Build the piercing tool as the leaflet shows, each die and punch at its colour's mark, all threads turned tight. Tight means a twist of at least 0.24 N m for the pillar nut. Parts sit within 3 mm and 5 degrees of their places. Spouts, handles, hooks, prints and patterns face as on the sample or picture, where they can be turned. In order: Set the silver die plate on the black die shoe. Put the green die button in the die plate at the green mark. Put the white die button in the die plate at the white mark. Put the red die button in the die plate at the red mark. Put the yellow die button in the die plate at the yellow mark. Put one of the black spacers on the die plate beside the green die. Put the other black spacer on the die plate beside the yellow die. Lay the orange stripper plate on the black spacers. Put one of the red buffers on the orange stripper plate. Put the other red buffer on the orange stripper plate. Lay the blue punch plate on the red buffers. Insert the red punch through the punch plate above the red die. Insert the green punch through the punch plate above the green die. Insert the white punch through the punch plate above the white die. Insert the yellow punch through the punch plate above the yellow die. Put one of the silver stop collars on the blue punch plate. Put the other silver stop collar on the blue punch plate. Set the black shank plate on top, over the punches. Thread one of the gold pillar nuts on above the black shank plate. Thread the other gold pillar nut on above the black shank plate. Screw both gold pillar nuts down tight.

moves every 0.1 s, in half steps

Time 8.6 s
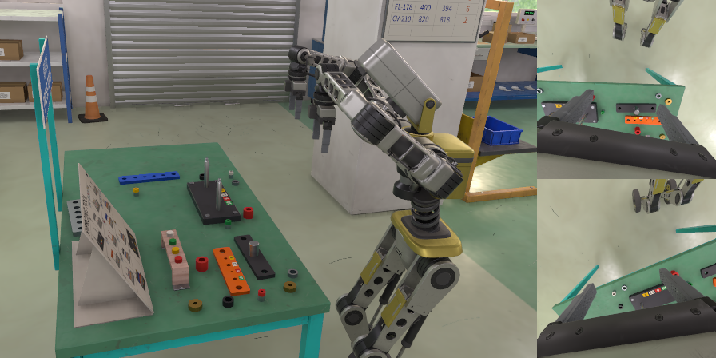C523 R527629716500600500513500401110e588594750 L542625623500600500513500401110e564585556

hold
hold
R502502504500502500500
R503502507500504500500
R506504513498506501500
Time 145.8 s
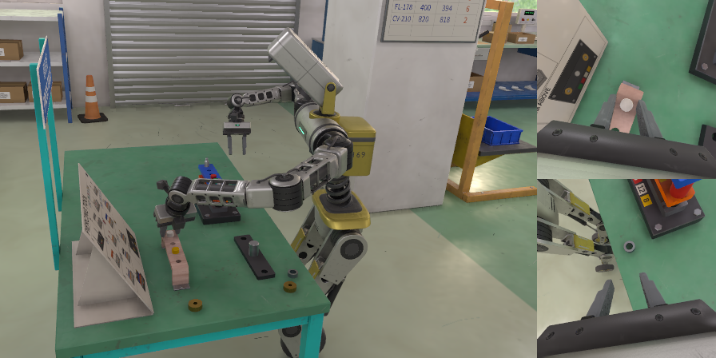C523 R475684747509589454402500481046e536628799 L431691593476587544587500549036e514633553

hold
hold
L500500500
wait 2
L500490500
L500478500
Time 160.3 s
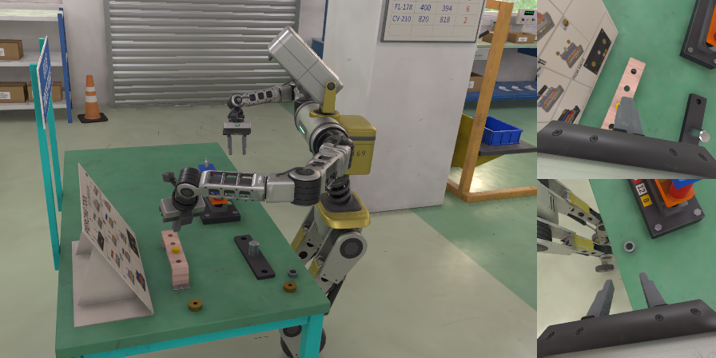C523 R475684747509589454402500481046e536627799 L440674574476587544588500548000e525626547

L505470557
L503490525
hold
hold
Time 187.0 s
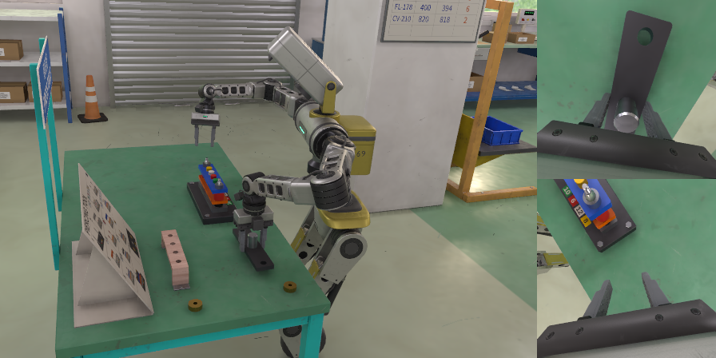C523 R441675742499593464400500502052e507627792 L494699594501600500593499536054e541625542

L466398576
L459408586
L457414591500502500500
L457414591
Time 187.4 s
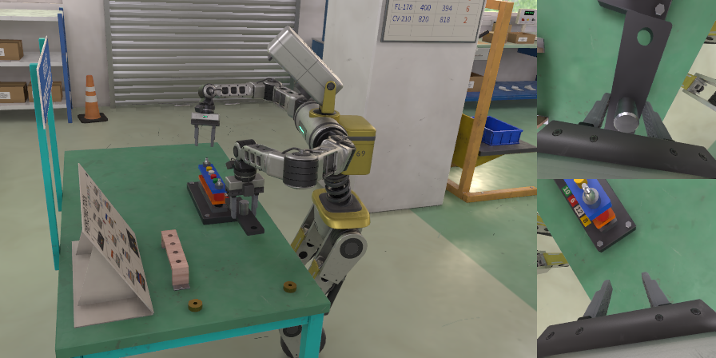C523 R441675742499593464400500502052e507627792 L487682610501600500593499535054e522616549

L459414591501502502500e421442562
L458422593e425446571
L453446600501502502500e422462582
L450472608e421476593
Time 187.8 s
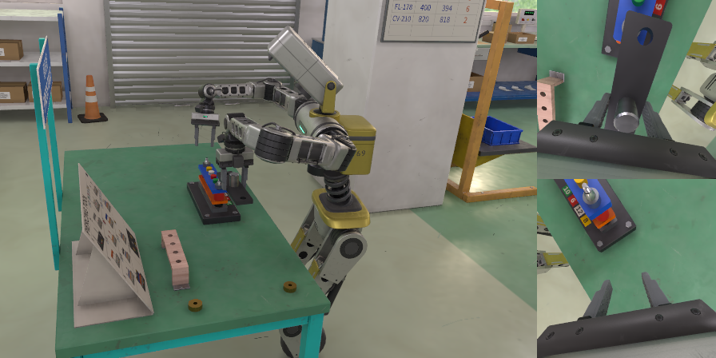C523 R441675742499593464400500502052e507627792 L476668633501600499594499534054e505606565

L448488614e425486602
L449492615501502502500e434492607
L448492614e444498609
L447492612e455500610
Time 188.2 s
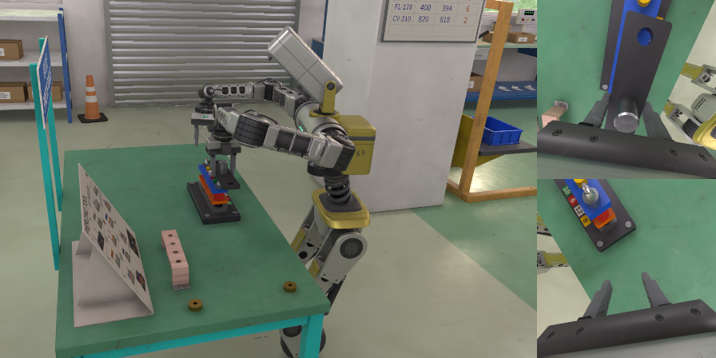C523 R441675742499593464400500502052e507627792 L465668658501600499594499533054e490604588

L448492609e466504609
L453492600503502501500e476510602
L464492573e484512578
L476492543e494504547
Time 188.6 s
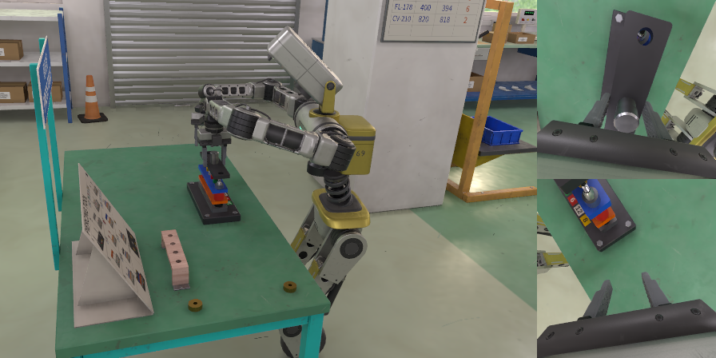C523 R441675742499593464400500502052e507627792 L457668676502600500595499532054e484607610

L488492517e499500521
L495492503e500498504
Le500496500
hold
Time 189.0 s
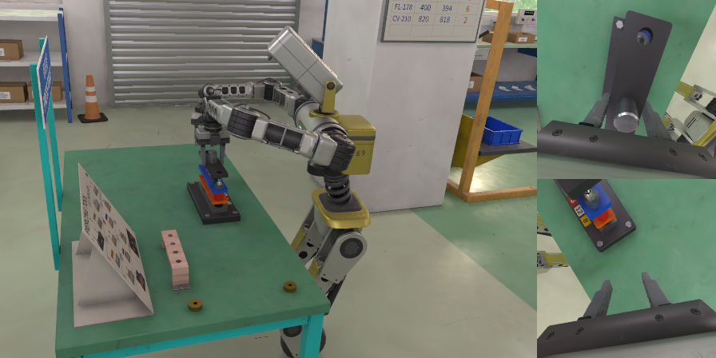C523 R441675742499593464400500502052e507626792 L455668679501600500595499532054e483607612

hold
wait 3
L502488499
hold
hold
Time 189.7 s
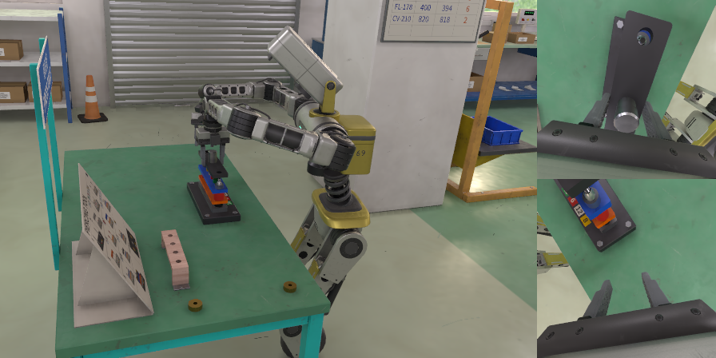C523 R441675742499593464400500502052e507626792 L455668678501600500595499533054e483607612

hold
L502500499498500501500
L503510501499500503500
L503514501
L502510499
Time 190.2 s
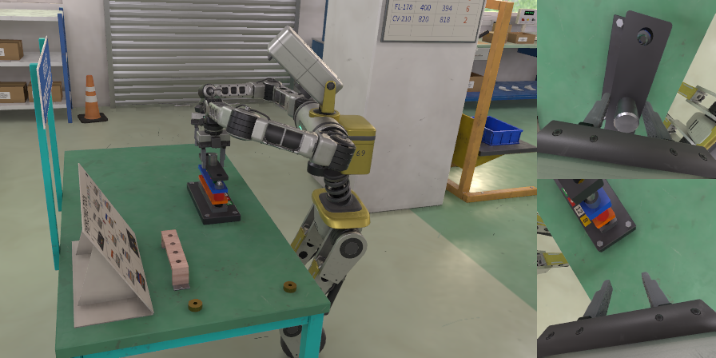C523 R441675742499593464400500502052e507626792 L456671678500600500595500532054e483608612

L500508500
L500508500
L501508502
L502506499
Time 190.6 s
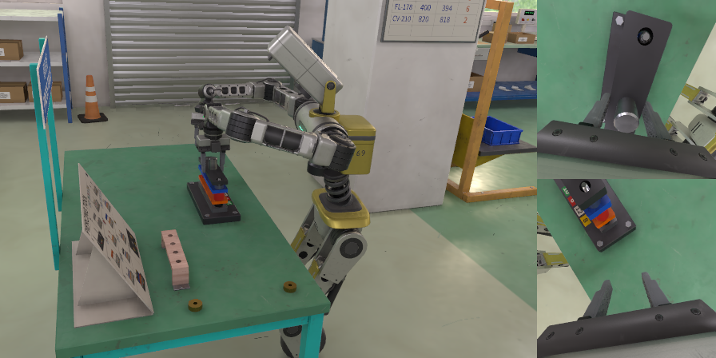C523 R441675742499593464400500502052e507626792 L456675678500600500595500532054e483610612

L502500499
hold
hold
L500492500
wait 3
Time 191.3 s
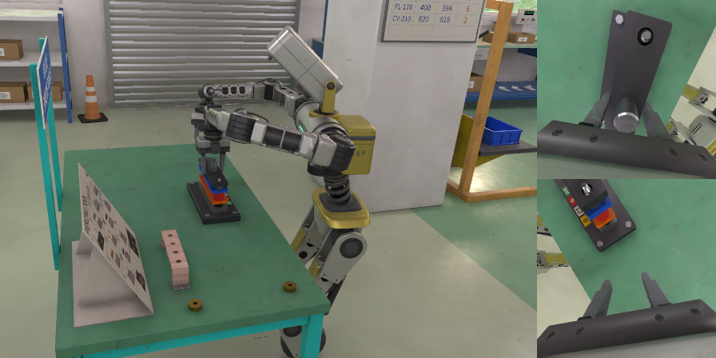C523 R441675742499593464400500502052e507626792 L455676678500600500595500533054e483611612

L502502499500500500511
hold
L502502499
L500502500
L500492500
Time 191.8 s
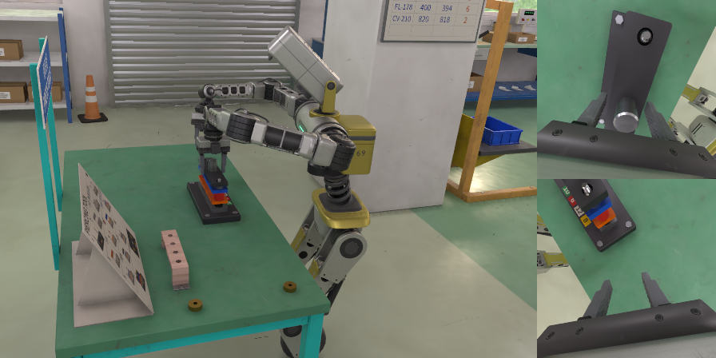C523 R441675742499593464400500502052e507626792 L456676678500600500595500533065e482611612

L500476500
L502448495500498500500
L503420483500494500500
L504428454500486500500
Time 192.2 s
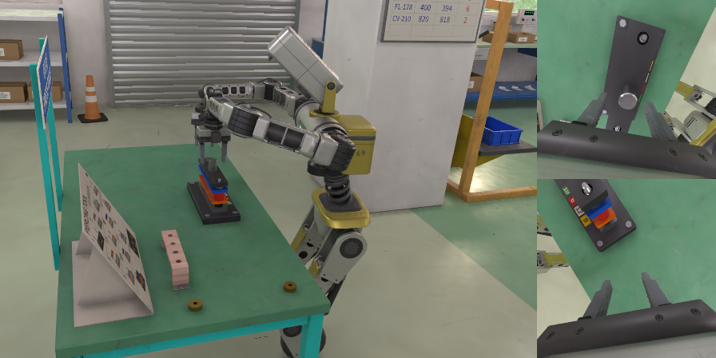C523 R441675742499593464400500502052e507626792 L456663676499600500593501536065e484605610

L510470413500476500500
L512508386499468498486e526488397
L512524377499464498500
L512528377500464500500
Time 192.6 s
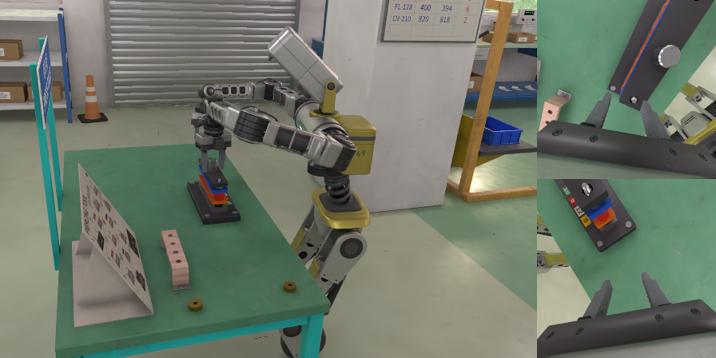C523 R441675742499593464400500502052e507627792 L458665652500600500582500557051e489602590

L513530379500464500500
L513530379499464498500
L513530379497464499500
L513528379497464499500
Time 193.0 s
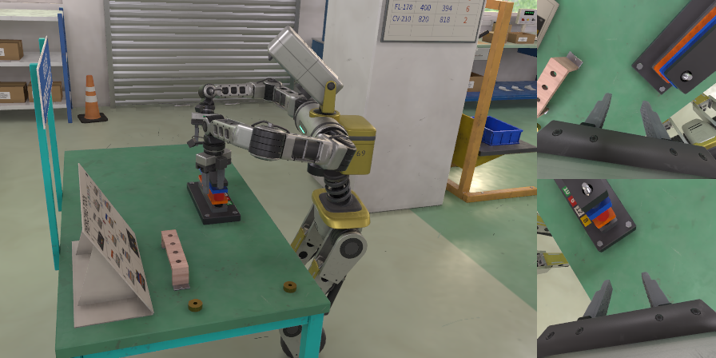C523 R441675742499593463400500502052e507627792 L461671625500600500564501577051e500606569

L513528379500464500500e568516425
L513528379500464500500
L513528379500466500500
L513528379499464498500
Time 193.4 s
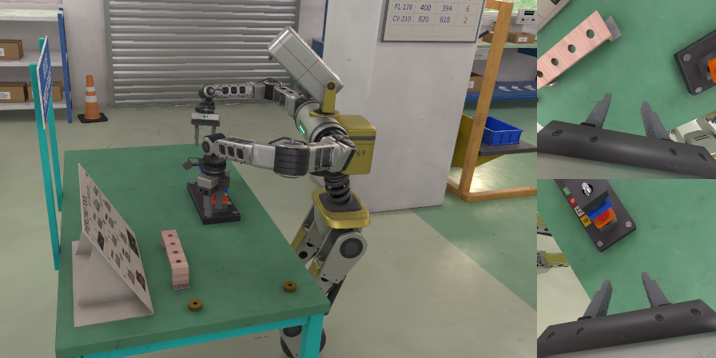C523 R441675742499593463400500502052e507626792 L463676602500600500544500590051e516611554

L512530377499464498500
L512528381498466501500
L512528386498468501500e559516474
L508522405498472501500e545510483
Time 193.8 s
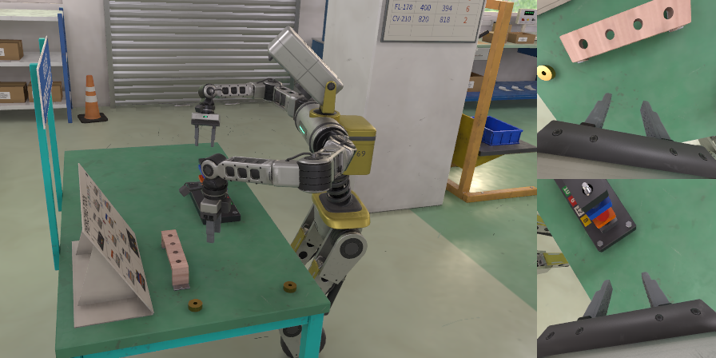C523 R441675742499593464400500502052e507627792 L466684574500600500517500599051e530616546

L505514436500480500500e526512490
L503508465499488498500
L502502486
hold
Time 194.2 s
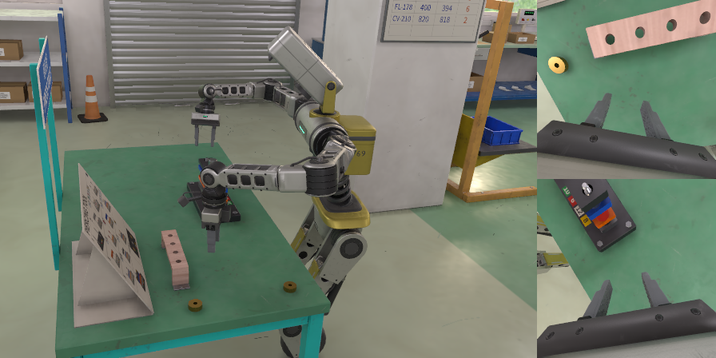C523 R441675742499593464400500502052e507627792 L467685567501600500510500600051e534618544

hold
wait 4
L498502501
hold
L498500501
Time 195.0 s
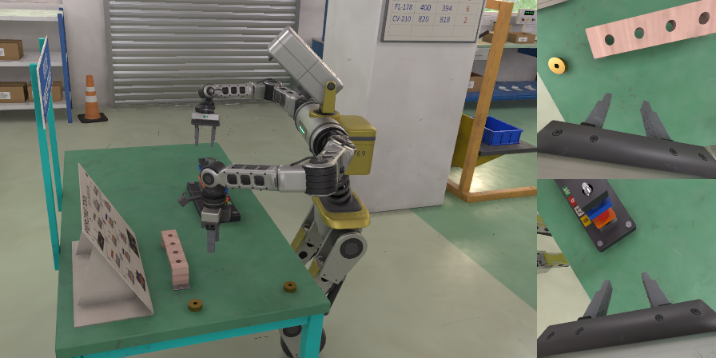C523 R441675742499593464400500502052e507627792 L467685567501600499510500600051e534618544

hold
hold
R500486500
R500472500
R500464500
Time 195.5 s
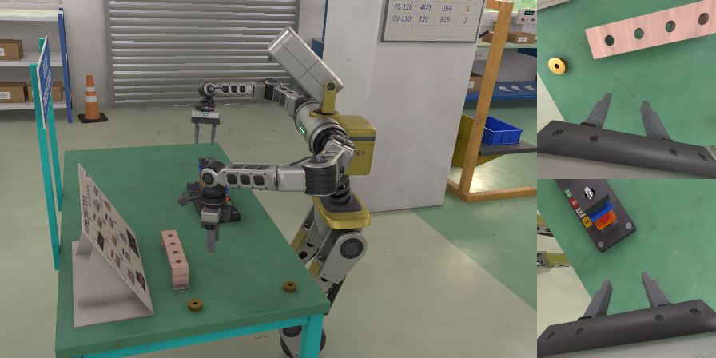C523 R441672742499593464400500502052e507626792 L467685567501600500510500600051e534618544

R500466500
R500480500
R500494500
hold
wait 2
